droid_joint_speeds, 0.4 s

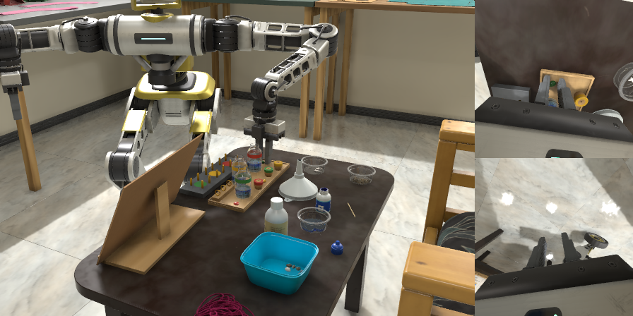R joints 75 77 -64 118 -88 102 -79, 361 -339 172, 0 -1 -100, -86 -51 0, 30. L joints 91 87 -115 128 74 -71 16, 293 344 20, 0 0 -100, 48 88 0, 17. Torso joints 32. Base. Camera 1608 360 586, -92 -7 -39, -7 100 -1

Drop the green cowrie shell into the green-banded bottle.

[0.00, 0.00, 0.00, 0.00, 0.00, 0.00, 0.00, 0.72, 0.00, 0.00, 0.01, 0.00, 0.01, -0.01, 0.00, 0.90, 0.000, 0.000, 0.000, 0.000]
